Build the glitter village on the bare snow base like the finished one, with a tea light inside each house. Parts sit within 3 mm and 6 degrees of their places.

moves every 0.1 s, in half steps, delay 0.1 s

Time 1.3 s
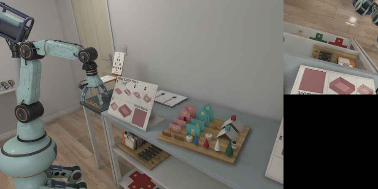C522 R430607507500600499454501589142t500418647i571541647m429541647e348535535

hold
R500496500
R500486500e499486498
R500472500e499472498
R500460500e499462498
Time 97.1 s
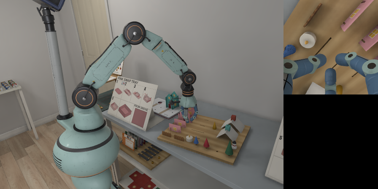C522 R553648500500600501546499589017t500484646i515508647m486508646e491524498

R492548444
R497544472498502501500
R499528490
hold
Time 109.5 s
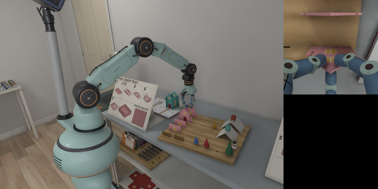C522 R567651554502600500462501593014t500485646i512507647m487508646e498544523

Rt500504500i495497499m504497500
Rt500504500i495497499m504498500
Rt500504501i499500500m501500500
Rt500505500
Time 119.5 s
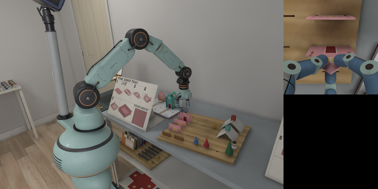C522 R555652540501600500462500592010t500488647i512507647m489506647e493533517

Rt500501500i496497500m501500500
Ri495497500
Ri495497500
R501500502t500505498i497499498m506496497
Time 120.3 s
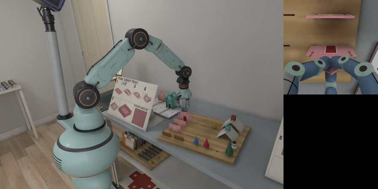C522 R555650540501600500462500592001t500492646i506503646m491505647e493532517

R502460499
R500474500i488494493
R500492500
hold
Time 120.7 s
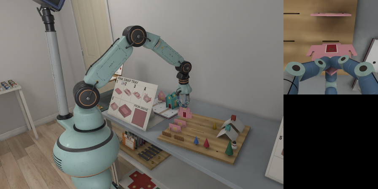C522 R555643540501600500462500592000t500493646i506502646m491506647e490529516

hold
R496478508500502500500
R491456518
R478448541500504500500
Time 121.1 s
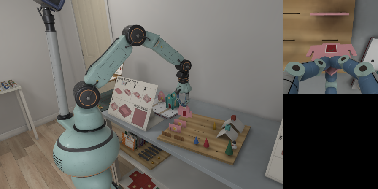C522 R555640541501600500463500593000t500493646i506503646m492506647e489528516

R467452566500506500500
R462462580500506500500
R456470589500508500500t500510494i488495493m514490491
R454478589500508500500
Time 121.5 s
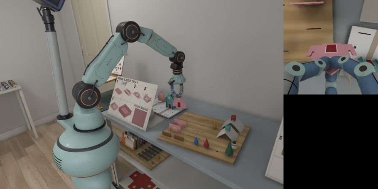C522 R548631556501600500466501594000t500493646i506503646m491506647e483523520

R456482589502508499500
R456486589502508499500
R455488591502508499500
R453488592502508499500
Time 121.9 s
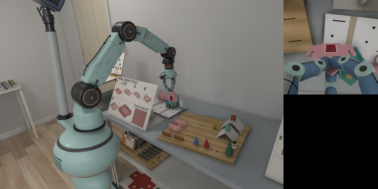C522 R538627575502600500472501596000t500493646i506503646m491505647e477523527

R453488592502508499500
R453492592500508500500
R455496591500508500500
R455508591502508499500
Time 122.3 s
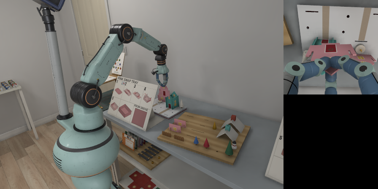C522 R528625595503600500478501598000t500493646i506503646m491505647e473526536

R456522589502508499500
R462544574503506501500
R470564561503506501500
R480576541502504499500
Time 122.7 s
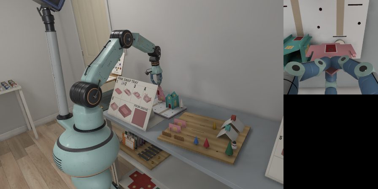C522 R519632613503600500484500599000t500493646i506503646m491505647e471534547

R487580523
R495564510
R499544503
R500522500
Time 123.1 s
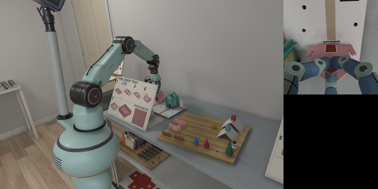C522 R517647618503600501485500599000t500493646i506503646m491505647e472544554

hold
hold
hold
R499502498502500499500t500511494i489496493
R499504498504498501500
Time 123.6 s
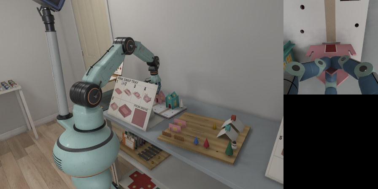C522 R517648618503600501485499599000t500493646i506503646m491505647e472545554

R499506498
R502508499
R500510500
R500510500
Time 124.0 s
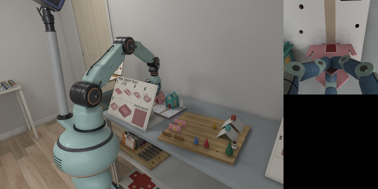C522 R517650618503600503484497599000t500493646i506503646m491506647e472544554

R497510497503500497500
R494506496506500494500
hold
R497500499501500497500
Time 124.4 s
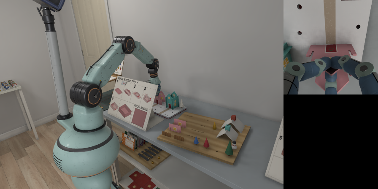C522 R516652617506600506484495599000t500493646i506503646m491506647e472543553

Ri490496494m515489490
hold
Rt500508496i492497496m511492493
Rt500503499i497499499m504497498
R500502500t500499500i501501500m499501500
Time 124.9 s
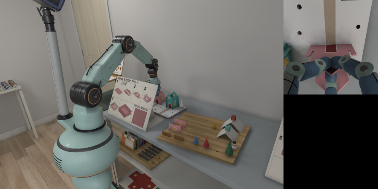C522 R516652617506600506484495599001t500493646i507503646m491506647e471543553

Rt500497500i503502500m497501500
Rt500495500i504503500m496502500
Rt500483500i515509500m486508499
R500498500t500483500i515509500m487507499
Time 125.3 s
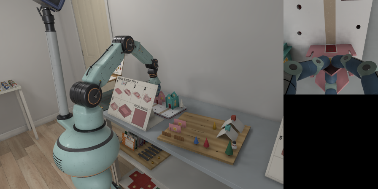C522 R516652617506600506484495599010t500488646i510505646m487508647e471543553

R500488500t500488500
R501474497m496502500
R506462492
R514456485
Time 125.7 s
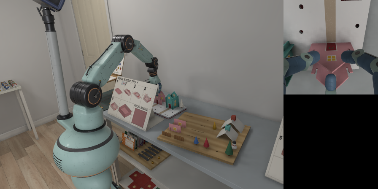C522 R516648617506600506484495599039t500473646i524513646m476514646e471541552

R530462465498498501500
R549472446498494501500
R559486432499494503500
R565496423499494503500
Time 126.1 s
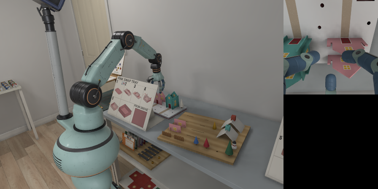C522 R524641608506600505481496598039t500473646i524514646m476514646e473536547

R567506423498494501500
R567512423496494501500
R564514420496494501500
R561516416498492501500
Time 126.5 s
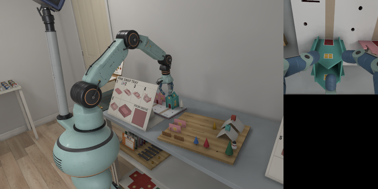C522 R538642591504600504477497597039t500473646i524514646m476514646e480535539

R554516416498492501500
R547516415496494501500
R539516409496494501500
R531516405498494501500
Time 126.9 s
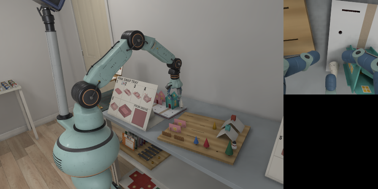C522 R549646572503600503472498596039t500473646i524514646m476514646e487535531

R518516403497494499500
R505516401496494499500
R490514402496494501500
R478514402499494503500
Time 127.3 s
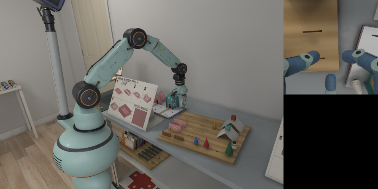C522 R552649550502600501467500594039t500473646i524514646m476514646e490532522

R472516404498494501500
R470520411498494501500
R477522432
R485522456498498501500
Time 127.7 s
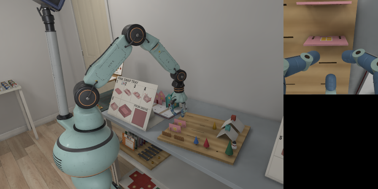C522 R546653531501600501463500593039t500473646i524514646m476514646e490527513

R493514479
hold
R500500500498500501500
hold
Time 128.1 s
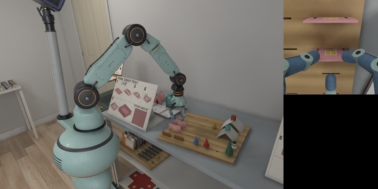C522 R545656526501600500462500593039t500473646i524514646m476514646e490527511

hold
R500512500t500504500i497498500m504498500
R500524500
R500528500t500504500i497498500m504498500
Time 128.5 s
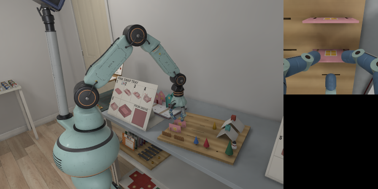C522 R545657526501600500462501593035t500475646i523513646m478513646e491527512

R500522500t500504500i497498500m504498500
R498512501t500504500i497499500m504498500
Rt500504500i497499500m504497500
R500500500t500504500i497498500m504497500
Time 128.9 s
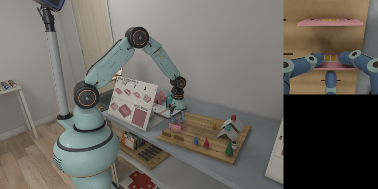C522 R545661527501600500462501593026t500480646i519511646m482511646e493530512

Rt500504500i497498500m504497500
Rt500504500i497498500m504498500
Rt500504500i497498500m504498500
Rt500504500i497498500m504498500
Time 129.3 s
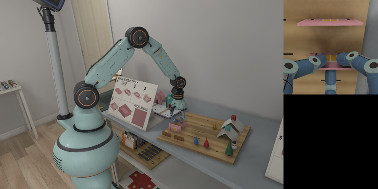C522 R545661526501600500462501593016t500485646i516509646m487508647e493530512

Rt500504500i496498500m504497500
Rt500504500m504497500
Rt500504500i496498500m505497500
Rt500499500i496498500m500500499
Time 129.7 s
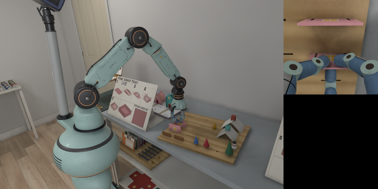C522 R545661526501600500462501593008t500489647i512507646m490505647e493530512

Ri496498500m500500499
R500494500i496498500
R500484500i496498500
R500476500t500504498i496498497m506497497
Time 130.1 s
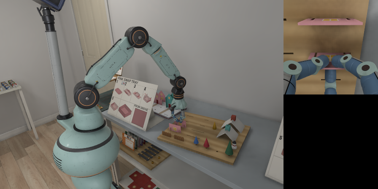C522 R545660527501600500462501593007t500488647i509505647m489506647e493530512

R500472500t500510496i489494493m513493493
R500470500t500514493i484491488m519489488
R500472500t500513493i484492489m519489487
R500482500i484492489m519489487
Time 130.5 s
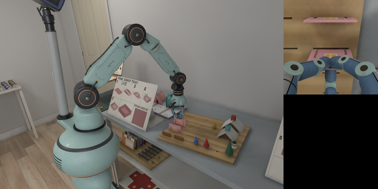C522 R545654527501600500462501593000t500492645i506502645m491505646e490526511

hold
hold
R500474500
R499444504500502500500
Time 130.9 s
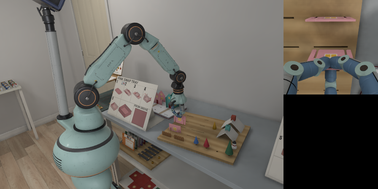C522 R545652526501600500462501593000t500492645i506502645m492505646e489525511

R499420515500506500500
R499410530500512500500
R499418549498522501500
R501438565498530501500
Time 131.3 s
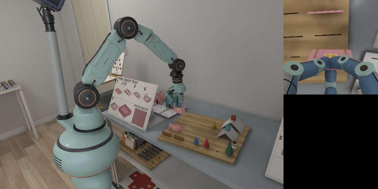C522 R545635531501600500469501595000t500492645i506502645m492505646e481518510

R498462577498534501500
R497482579500536500500
R495494580500538500500
R491500581500538500500
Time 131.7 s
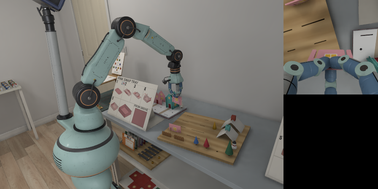C522 R544627547501600498495502600000t500492645i506502645m492505646e478517515

R486500578500538500500t500512493i484494490
R484500577500538500500
R481500576497538499500
R478500573497536499500
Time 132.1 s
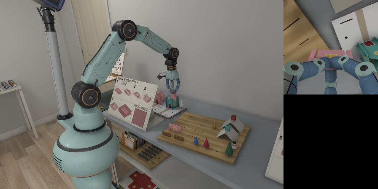C522 R541627564501600497523503597000t500492645i506502645m492505646e478521523

R476498573499536498500
R476498573499536498500
R474500574500538500500
R472500575500538500500
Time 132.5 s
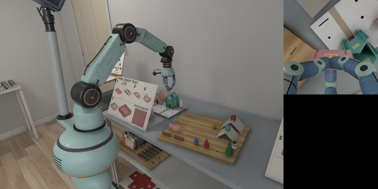C522 R536627580501600495549504587000t500492645i506502645m492505646e477526532

R472500575499538498500
R472500573499536498500
R470500573499536498500
R470500573499538498500
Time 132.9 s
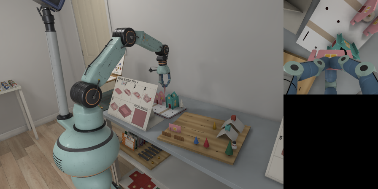C522 R530627597500600494571504570000t500492645i506502645m492505646e476531540

R470500573499538498500
R469500572499536498500
R469504572499536496500
R469512572499538496500
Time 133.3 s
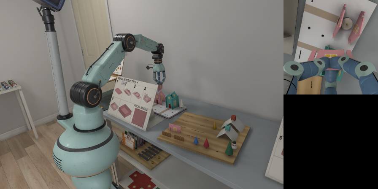C522 R523627613500600493588503548000t500492645i506502645m492505646e474540549

R470526573499538498500
R472540568499536498500
R478560554499526498500
R485572537501518497500
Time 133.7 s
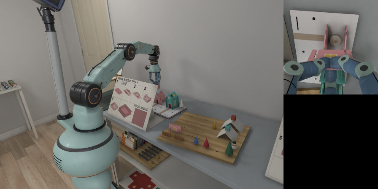C522 R517633628500600491598502522000t500492645i506502645m492505646e472554559

R494564519i484494490m518488487
R498544507502504499500
R500524500
hold
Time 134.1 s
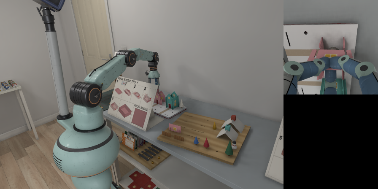C522 R516646631500600492599501516000t500492645i506502645m492505646e471565564

hold
R500500500
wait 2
R501502497500498500500
R501504497
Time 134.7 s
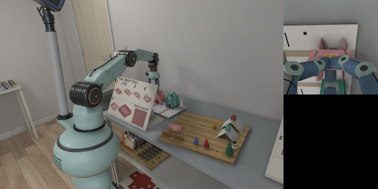C522 R516646631500600492599501516000t500492645i506502645m492505646e472565564

R502508499500498500500
R502510499
R502512499
R502512499
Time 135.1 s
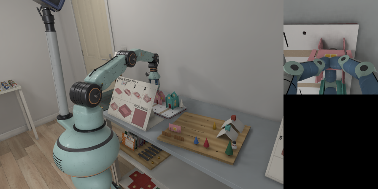C522 R516648631501600492599501517000t500492645i506502645m492505646e472566564

R500512500
R500512500
R500514500
R500514500
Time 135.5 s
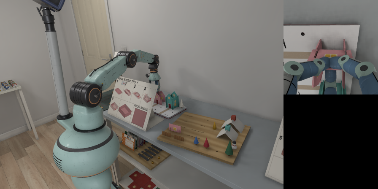C522 R516650631501600492599501517000t500492645i506502645m492505646e472567564

R500518500i484495490
R500522500
R500526500
R500524500
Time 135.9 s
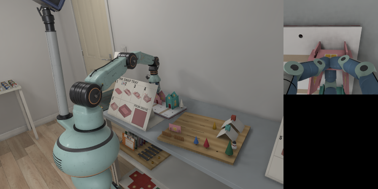C522 R516654631500600492599501517000t500492645i506502645m491505646e472569564

R500520500
R501514502
R501508502
hold
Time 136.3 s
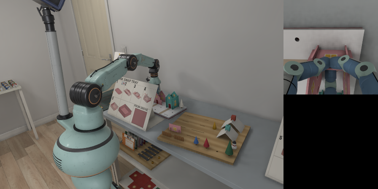C522 R517658631501600492599501517000t500492645i506502645m491505646e473572565

hold
hold
Rt500506497i492498496m510493494
R500502500t500501500i499500500m501500500
